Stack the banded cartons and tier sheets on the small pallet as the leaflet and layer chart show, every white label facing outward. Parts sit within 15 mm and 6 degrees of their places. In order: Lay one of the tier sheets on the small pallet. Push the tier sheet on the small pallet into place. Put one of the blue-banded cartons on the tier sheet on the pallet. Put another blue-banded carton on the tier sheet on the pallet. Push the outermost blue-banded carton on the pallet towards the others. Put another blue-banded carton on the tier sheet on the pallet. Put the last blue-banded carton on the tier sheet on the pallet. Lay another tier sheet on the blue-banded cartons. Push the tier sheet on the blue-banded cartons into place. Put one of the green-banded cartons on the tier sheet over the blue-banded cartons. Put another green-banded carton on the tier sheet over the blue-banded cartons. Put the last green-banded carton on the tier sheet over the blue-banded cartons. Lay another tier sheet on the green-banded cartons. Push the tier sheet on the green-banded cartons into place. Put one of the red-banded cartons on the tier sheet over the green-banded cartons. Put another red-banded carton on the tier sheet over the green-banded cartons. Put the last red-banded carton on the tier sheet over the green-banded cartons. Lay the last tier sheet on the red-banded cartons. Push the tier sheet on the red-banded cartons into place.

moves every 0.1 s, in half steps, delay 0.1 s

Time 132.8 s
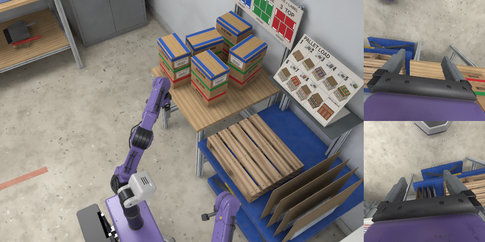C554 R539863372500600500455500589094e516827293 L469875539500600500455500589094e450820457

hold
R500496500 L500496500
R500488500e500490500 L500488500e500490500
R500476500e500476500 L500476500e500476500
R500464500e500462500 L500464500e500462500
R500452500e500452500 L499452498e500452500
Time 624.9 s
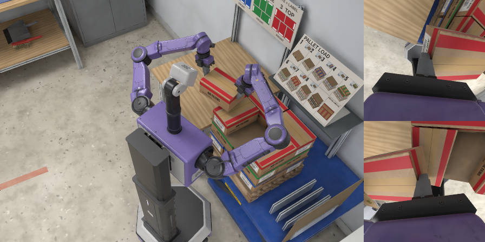C554 R569835529484597516570523432000e595794439 L529835567516597484570478432000e442810580

R545496477502460504500 L515496407498462496500
R550496475502454504500 L518496393497456497500
R552496474502450504500 L524496386498452496500
R550498475502450504500 L528498384498452496500
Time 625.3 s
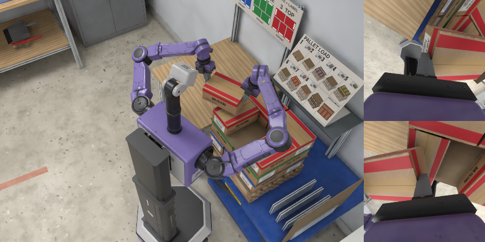C554 R578835524481597512583523450000e596795435 L531835553519598489584478450000e445809580

R546498476502450504500 L531498383498452496500
R542496476502450504500 L534498384498454494500
R536496478502450504500 L537496385500454494500
R532496478500452504500 L538496389500454494500
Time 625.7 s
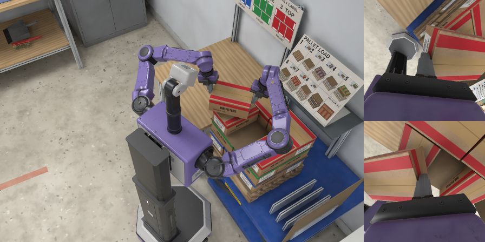C554 R588835520478597506594523475000e597796434 L535836534521598494595479475000e456806578

R529498477500452504500 L541496390500454494500e598478470
R526498478500454504500 L545496390500454494500e603478461
R523498477500454504500 L549498393500454494500
R521498478499454503500 L551496394500456494500
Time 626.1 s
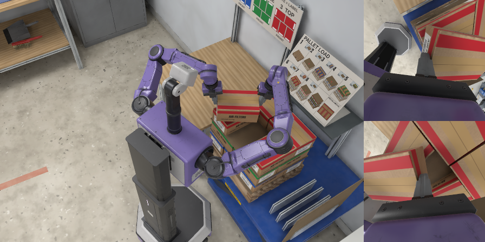C554 R595835517477597501597523500000e596795434 L540835516521598500598479501000e472802572

R518496475497454503500 L554496395501456493500
R516496476497454503500 L555496397502456495500
R512496476498454505500 L556498401502456495500
R509500475498456505500 L558500404502456495500
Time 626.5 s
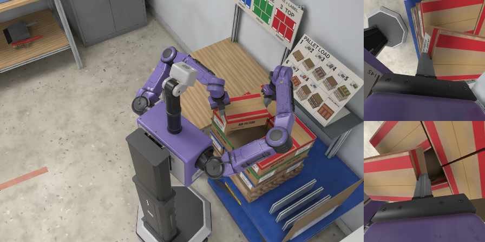C554 R601835513479598495594522525000e595793435 L547835498521598506594479526000e488797560

R505504476498460505500 L554504417501462493500
R502508480497468503500 L550506432501468493500
R498508484497476503500 L538508456502478495500
R494508490 L527508476502486495500
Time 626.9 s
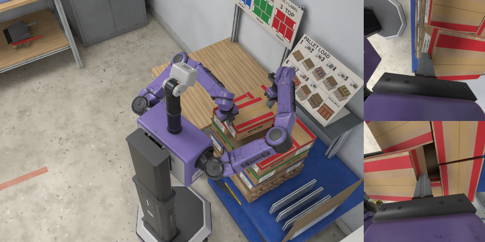C554 R603836510480597491587522544000e595793434 L553836485519598510588478543000e497795549

R491506493497492503500 L518506492502492495500
hold
hold
hold
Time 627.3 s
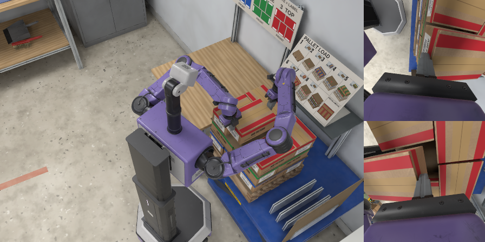C554 R604838509481598489584522549000e595793434 L556838481519598511585478549000e500796545

R487508495 L507508506
R485522495 L505522507
R485548495 L505546507
R485570495 L505568507
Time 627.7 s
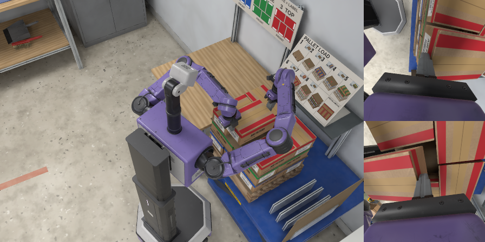C554 R604840509481598489584522549000e596794434 L556840481519598511585478548000e500796545

R487590495 L505588507
R487596495 L507596506
R487590495 L508590508
R487578495 L508578508
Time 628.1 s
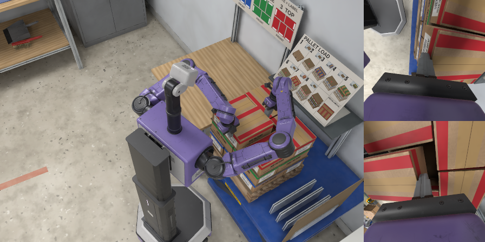C554 R603856509481598489584522549000e600801432 L555856481519598511585478549000e503806548

R487562495 L508560508
R487550495 L509548505
R489538494 L509536505
R489530494 L509528505
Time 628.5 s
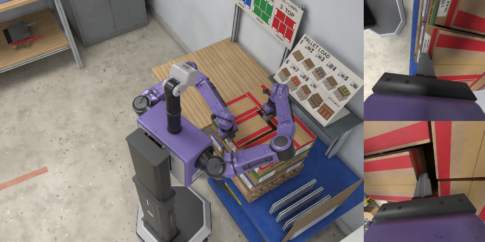C554 R603864509481598490584522549000e601804432 L555865481519598511585478549000e504810549

R489520494 L509518507
R490514496 L508512508
R498506501 L502506504
R508500508 L498500501
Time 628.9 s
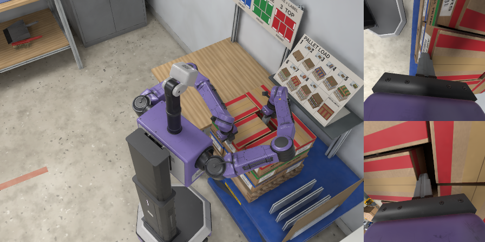C554 R603868509480597489584522549000e602806432 L555868481519597511585478549000e505812550

R510488509 L498498501
R509472507
R509448505 L501498502
R509430505 L506500504
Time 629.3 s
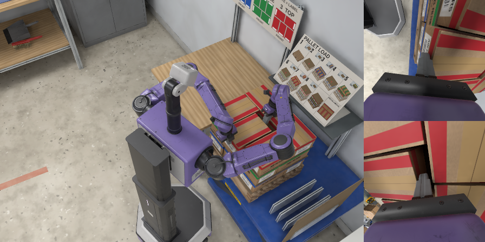C554 R605866510479597488584524549000e601806434 L555868481521597512584476549000e505812549

R517434510 L515500509500500500500
R526446515 L523500514
R534464520 L529500518
R535472522 L532500519
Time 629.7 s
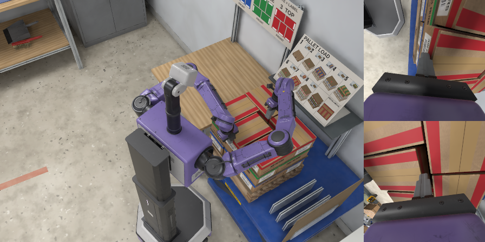C554 R609855512479597488584524549000e598801438 L558868483520597512584476549000e505812549

R529480518 L529500518
R522484512 L521500513
L512500508
R506496504
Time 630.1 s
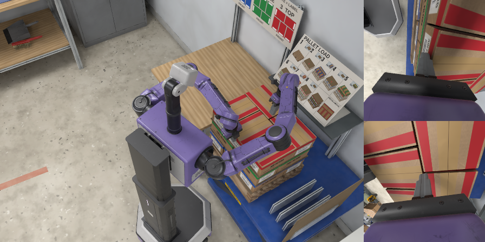C554 R613852515479597488584524549000e597800442 L562868485520597512584476549000e505812549

L503500501
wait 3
L499500498
L497498497
L494492496
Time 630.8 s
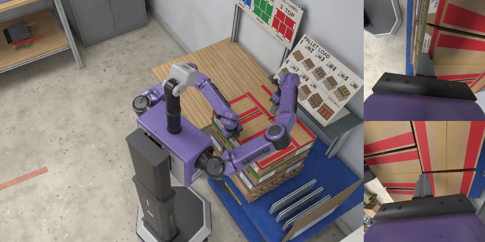C554 R613852515479597488584524549000e597800442 L562868485521597512584476549000e505812549

L492480497
R500498500500502500500 L492456497
R503498497 L491436499500502500500
R509500490502508499500 L487424510500504500500
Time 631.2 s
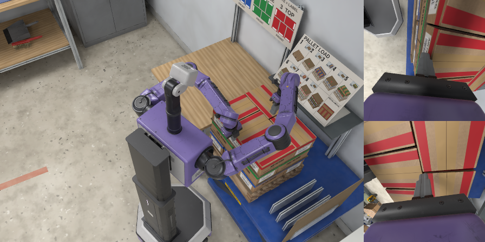C554 R613852515479597488584524549000e597800442 L561864485521597512584476549000e505811549

R519500479504514500510 L478426524503510501500
R533502465509524501507 L467440546503516503500
R546502450512532502503 L459458563506522504500
R557502439513538501500 L451474579507526506500
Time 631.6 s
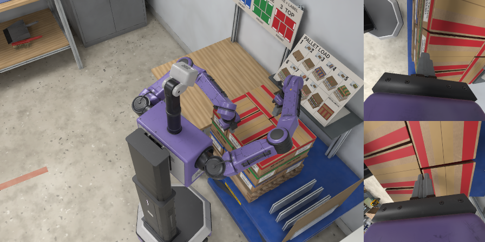C554 R618852510478597494589523539005e599801435 L556852491521597512588476541000e498804554

R563502433514542498504 L447484587509528505500
R567502431514546498500 L445488592509530505500
R566502429514546496500 L443490593509532505500
R566502429514546496500 L443490593509532505500
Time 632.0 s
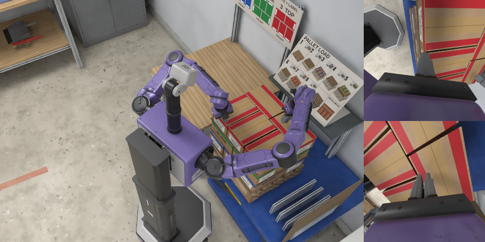C554 R629852499479597508597519518009e602805420 L547849506521597512594477525000e485802565

R566502429516546496504 L444490595508532503500
R567502431515546494500 L444490595508530503500
R567502431515546494503 L444490595508530503500
R565502432512546493500 L443490593510530504500
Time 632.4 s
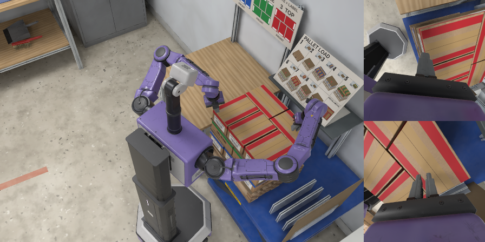C554 R640853487486597522598516493016e601810406 L539847521522597513597477507000e468803574

R565502432512546493500 L445492592510530504500
R560502436511542491500 L448492584510528502500
R552502444510538492500 L455492575507524501500
R539502458506528493500 L466494558505518502500
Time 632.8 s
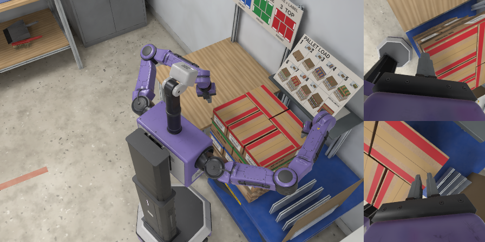C554 R650853476497595530594513470016e599814395 L530846536523596514597478489000e451805578

R527502471505520496503 L478496540504512500500
R515502485 L488498522503508501500
hold
hold
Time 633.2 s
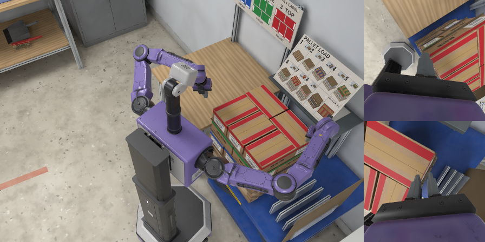C554 R653853472501595533592512462019e598816392 L527845541524596514596479483000e445806579

hold
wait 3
B500500502
B500500510
B500500521
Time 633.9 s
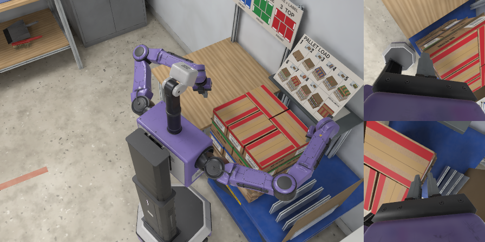C554 R653853474501595533592512463019e599816393 L526845541523596514596479484000e444806578

R499498503 B500500533
R498498505 B500500544
L496500502500498500500 B500500554
B500500563
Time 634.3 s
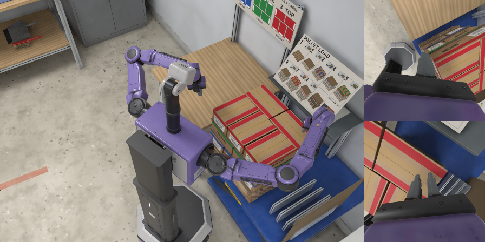C554 R650853494497595533596512473019e605816408 L516845546521596517598479495000e430806573

R499500503 B500500570
B500500576
B500500580
L498500501 B500500583
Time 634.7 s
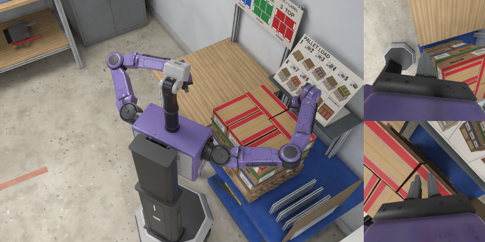C554 R637853529490595531599512494019e612816435 L496845552517596521596479516000e406806561

R498498501 B500500585
B500500585
B500500583
B500500579
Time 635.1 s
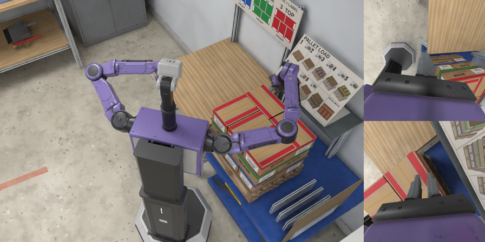C554 R618853561484595528598512515019e613816460 L475845554513596524591479536000e387806546

B500500573
B500500567
B500500559
R501500497 L502500499 B500500550
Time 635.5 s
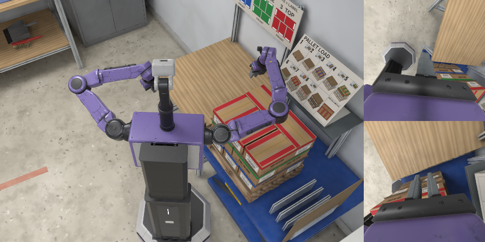C554 R591853590478595524592512536019e607816494 L452845551507596526581479555000e367806520

B500500540
B500500529
R504500498 B500500518
R506500498 L503500501 B499500506
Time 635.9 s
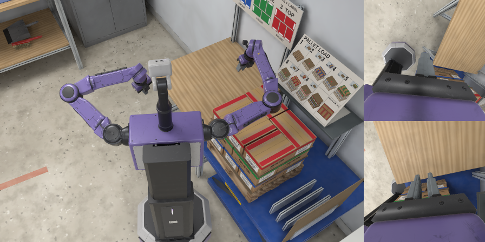C554 R578853599476595522589512544019e603816505 L444845548505596527575479563000e362806510

B494500496
B484500488
B473501480
B464501473
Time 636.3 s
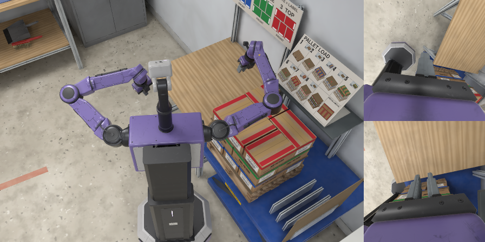C554 R582854592477595522590512542019e605816496 L447846544505596526577479561000e364806508

R502496490 L502496490 B455502467
R502498495 B447502463
R501498497500502500500 L501500497500502500500 B440502457
R500496496 L501498497 B435503454
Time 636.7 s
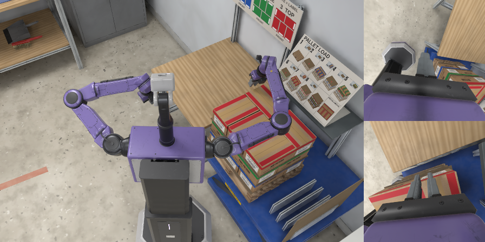C554 R597854558479595525594512532019e609816462 L457846526508596526583479552000e371806499

B430503449
R500498496 B427504448
B426504448
B427504448
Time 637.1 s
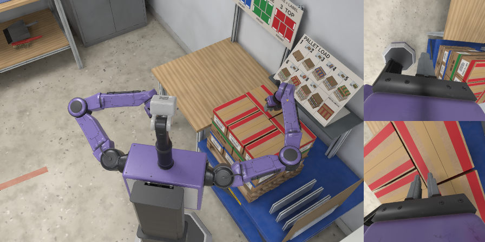C554 R612853510483595528598512517019e609816412 L469845498512596524590479538000e379806485

B429503451
B432503453
B437503455
B444502459
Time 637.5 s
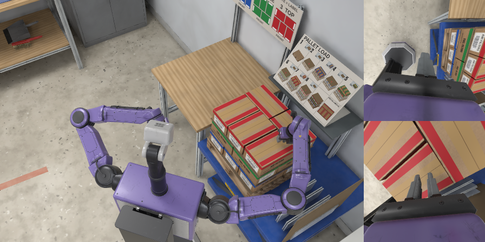C554 R617853468487595530599512505019e604816378 L474845474515596523594479527000e383806474

B451502466
B459501472
R499502507 L498502505 B469501477
B479501485
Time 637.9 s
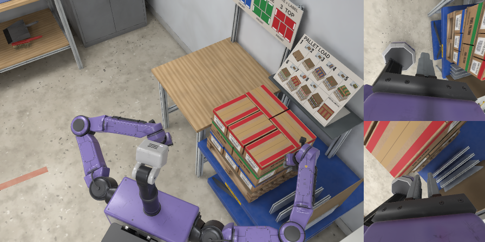C554 R618853435490594531599512496019e596816344 L476845455517596521596479518000e386806463

R499502509
hold
hold
L500502504
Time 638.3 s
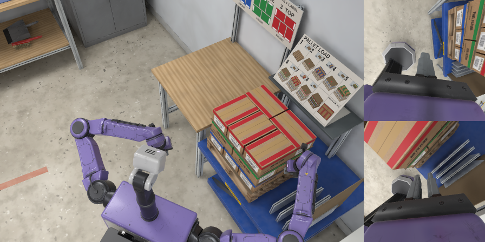C554 R618853431490595531599512494019e593816336 L476846452517596521596479517000e386806460

hold
hold
hold
hold
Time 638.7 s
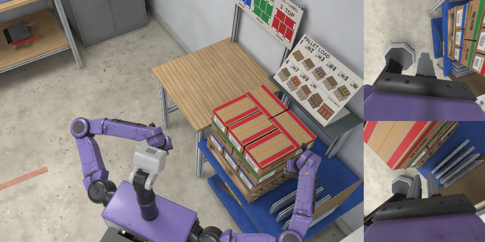C554 R618853430490595531599512494019e593816336 L476845452517596521596479516000e386806460

hold
R499500498
hold
hold
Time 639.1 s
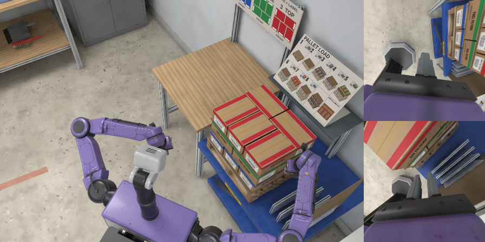C554 R618853430491595531599512494019e593816336 L476845452517596521596479516000e386806460

hold
R506500498502504499500 L493500505500502500500
R514500492502508499500 L486498512502506499500
R532500482506518498500 L469496524503512501500
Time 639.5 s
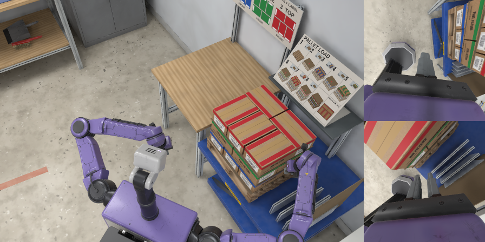C554 R619854429491594532599512492019e593816335 L476845453518596521597479515000e385806460

R546500476507526495504 L454494536505516502500
R563502469510534494500 L438492550505522502500
R573502463510540492500 L430490560507526501500
R581502460511544491500 L423490565507528501500
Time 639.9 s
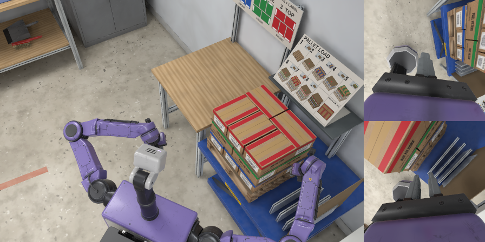C554 R628854425500593537597510476023e593819330 L467844460519596521598479503000e374809455

R580502458511546489504 L419490566510528502500
R583502459511546489500 L419490566510528502500
R582502457511546489503 L419490566510530502500
R583502459508546488500 L421490565507530501500
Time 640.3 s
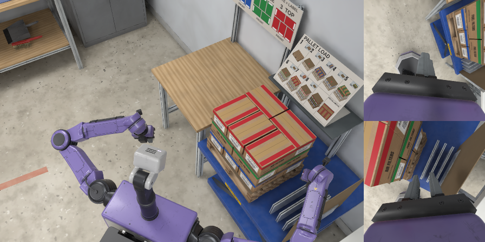C554 R642854418515590541587507452030e592823325 L454843471523595523597480486000e362815448

R583504459508546488500 L421490565507530501500
R581504460507546486500 L421488565509528501500
R580504458507546486504 L421490565509528501500
R580504458505546485500 L421490565509528501500
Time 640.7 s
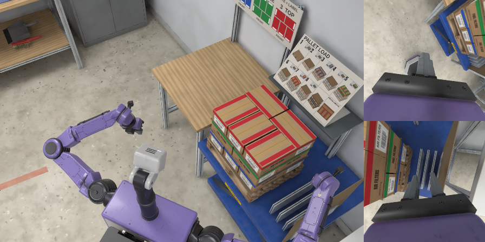C554 R655855411532587538572504431034e592825322 L441841482526594522593481469000e354821440

R579504461505544485500 L425490564508528499500
R570508466504540488500 L432492556508524499500
R558512472502532490500 L446494546506520500500
R537516480501522493500 L463496531504512500500
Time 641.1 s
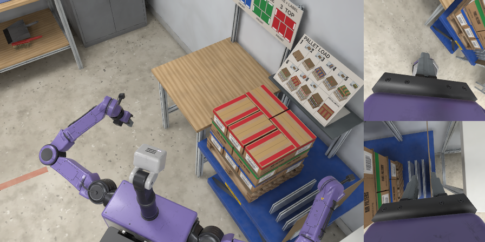C554 R667856405546583531554501416034e592826322 L429839492531593522587482455000e350824436

R523516488500514496500 L479496517503508501500
L490498508
R504506498
hold
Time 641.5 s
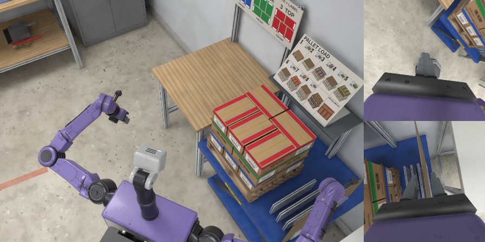C554 R670858403550582528549500413034e592826322 L427839494531592522586483451000e350825435

hold
hold
R501510502 L499500498
R502522506500498500500
R504542509 L499500498499500498500
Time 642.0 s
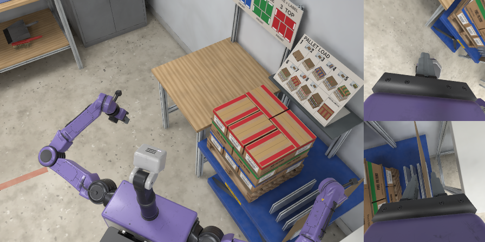C554 R670859403550582528549500413034e592826322 L426839494531592522586483451000e350825435

R505556511499498498500 L499502498
R504566509
R502568504
R501554502502498499500
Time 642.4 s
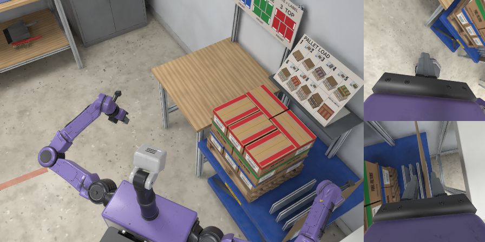C554 R671869405550582528550500413034e592827323 L426839494532592522586482451000e350825435

R500540500
R500522500
hold
hold
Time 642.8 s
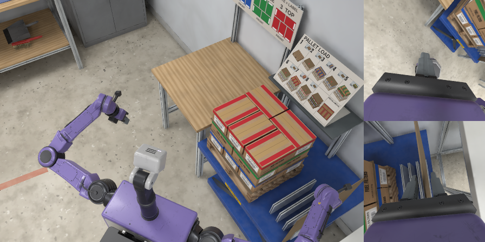C554 R671875405550582529550500414034e592827323 L426839494532592522586482451000e350825435

R500500500500500500478
hold
hold
hold
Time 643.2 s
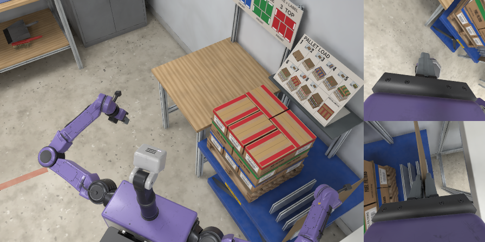C554 R671875405550582529550500414012e592827323 L426839494532592522586482451000e350825435

R500498500500500500488
hold
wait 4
R498490501
R498476501
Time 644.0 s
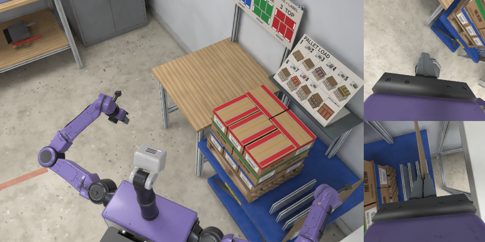C554 R671875405550582529550500414006e592827323 L426839494532592522586482451000e350825435

R498452501
R499428498
R499404498
R500390500
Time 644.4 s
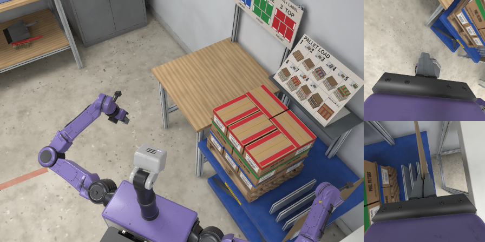C554 R671866405550582529550500414006e592826323 L426839494532592522586482451000e350825435

R498382501
R494382502497500499500
R482388508493498494500
R464398517487496490500
